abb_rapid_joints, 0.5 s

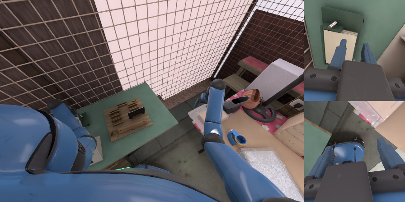R joints 2 33 79 0 -112 -2, 617 -234 226, 0 0 -100, 0 -100 0, 94. L joints 61 23 80 2 -96 -106, 341 668 146, 9 10 -99, -71 -69 -13, 34. Torso joints 747. Base. Camera 102 18 903, 57 14 -81, 24 -97 0
T_ROB_R: MoveAbsJ [2.0,33.0,78.7,0.0,-111.8,-2.0], vmax, fine, tool0;
T_ROB_R: g_MoveTo 94.0;
T_ROB_L: MoveAbsJ [60.9,23.0,80.2,2.1,-95.8,-106.2], vmax, fine, tool0;
T_ROB_L: g_MoveTo 34.2;
Set_torso [746.7];
Set_base [0.0,0.0,0.0];

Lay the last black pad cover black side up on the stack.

T_ROB_L: MoveAbsJ [47.4,15.0,92.5,0.4,-101.9,-94.3], vmax, fine, tool0;
